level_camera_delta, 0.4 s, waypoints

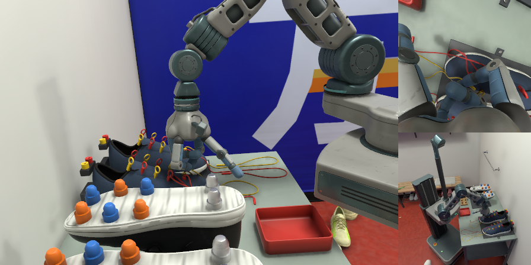R -47 353 675, -4 99 -10, -91 1 42, 83, tips 0 -126 136, 7 0 131, 0 -24 98, -8 0 132. Base. Camera 433, -2 34 94, 100 7 0

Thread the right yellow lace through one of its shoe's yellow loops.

R483500506498508501501t500500499i497500497m500500500r503500497 B500500501
